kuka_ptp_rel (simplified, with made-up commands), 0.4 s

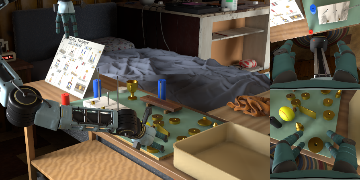R joints 21 56 -22 63 107 -46 25, 588 -452 39, 67 40 -62, 50 -86 -1, 59, tips 19 -38 131, 19 38 131, -19 38 131, -19 -38 131. L joints 121 29 -98 88 -64 97 -31, 468 97 350, 0 0 -100, 0 -100 0, 112, tips 19 66 131, 19 -66 131, -19 -66 131, -19 66 131. Torso joints 686. Base. Camera -50 -1554 654, 43 85 -31, 89 -46 0

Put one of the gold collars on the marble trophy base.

R: GRIP(34.0)
R: SET_thumb({thumb_x 0.0, thumb_y 8.4, thumb_z 0.2})
R: SET_index({index_x 0.0, index_y -8.0, index_z -0.5})
R: SET_middle({middle_x 0.0, middle_y -8.0, middle_z -0.5})
R: SET_ring({ring_x 0.0, ring_y 8.5, ring_z 0.0})
